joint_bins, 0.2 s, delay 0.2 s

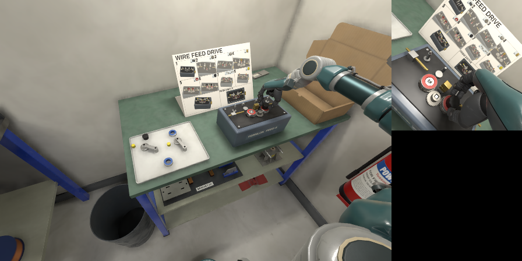R joints 78 83 -80 78 104 -53 -25, 536 -510 1000, -1 1 -100, 97 25 -1, 24, tips 15 27 124, 24 66 125, 6 66 125, -10 41 66, -21 40 59. Torso joints 722. Camera 126 -35 1442, 63 -24 -74, -36 -93 0

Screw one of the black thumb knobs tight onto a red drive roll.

128 130 128 132 122 131 141 57 128 128 128 127 131 128 128 125 128 128 128 128 128 128 128 128
